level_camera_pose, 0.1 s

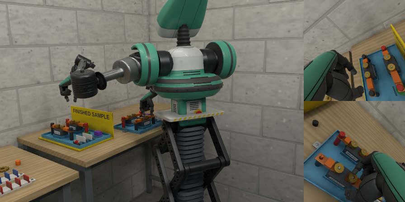R -37 412 1638, 7 100 -6, -82 9 57, 21, tips 15 21 124, 16 71 124, 6 43 74, -10 40 66, -21 39 60. L -427 277 1446, 0 100 0, 92 0 -39, 17, tips 15 -24 124, 15 -69 125, 7 -44 74, -10 -40 66, -22 -39 59. Base. Camera 502, -1 20 98, 100 3 0
R491603659507600494418509557021t500500500i500500500m500500500r500500500l500500500 L393569612500600500592500461017t500500500i500500500m500500500r500500500l500500500 B500500500

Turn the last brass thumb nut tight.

R491604659504599491459510591022i499502501 Li500500501m499500500
